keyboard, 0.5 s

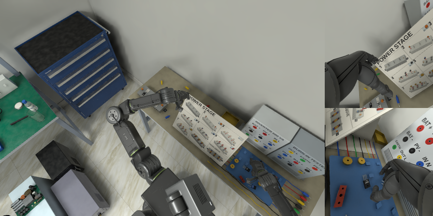R 458 1147 184, 7 100 -2, 6 1 100, 21, tips 13 16 90, 14 63 91, 6 37 62, -8 33 55, -18 32 50. L 57 899 506, 0 100 0, -71 0 -70, 81, tips 13 10 103, 18 -89 104, 3 -90 105, -11 -90 102, -24 -88 86. Base. Camera 1211, -6 88 47, 100 7 0

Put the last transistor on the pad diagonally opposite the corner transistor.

R> d1 f21 e28 l2 x6 thumb 0 3 0 index 0 -3 -1 middle 0 0 2 ring 0 1 1 little 0 1 1
